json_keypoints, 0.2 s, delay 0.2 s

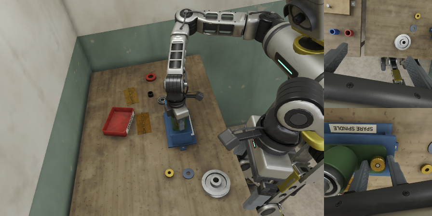R 439 -100 892, 0 -4 -100, -13 99 -4, 35. L 388 310 1168, 27 -7 -96, -26 -97 0, 110. Base. Camera 543 540 1648, -5 -70 -71, -97 21 -14
{"right": {"points": [439.4, -96.0, 1011.5, 442.8, -127.5, 892.5, 435.8, -72.9, 890.6]}, "left": {"points": [355.6, 318.2, 1283.3, 371.0, 247.1, 1167.8, 404.2, 372.8, 1168.0]}, "base": [0.0, 0.0, 0.000]}

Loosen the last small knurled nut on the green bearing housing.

{"right": {"points": [439.6, -96.0, 1011.2, 418.8, -119.8, 892.2, 458.4, -81.5, 890.4]}, "left": {"points": [355.5, 318.0, 1283.3, 370.8, 246.8, 1167.9, 404.1, 372.5, 1168.1]}}
